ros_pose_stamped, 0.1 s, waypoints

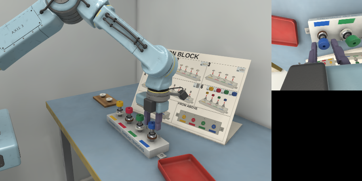R 549 -324 93, -1 0 -100, -13 99 1, 36. Camera 161 -805 427, 51 79 -34, 84 -54 0
pose: {position: {x: 0.5494, y: -0.3239, z: 0.0927}, orientation: {x: 0.064, y: -0.998, z: -0.003, w: 0.003}}
gripper: {position: 0.0356}

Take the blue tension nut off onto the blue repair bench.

pose: {position: {x: 0.5405, y: -0.3229, z: 0.0927}, orientation: {x: -0.188, y: -0.982, z: 0.000, w: 0.004}}
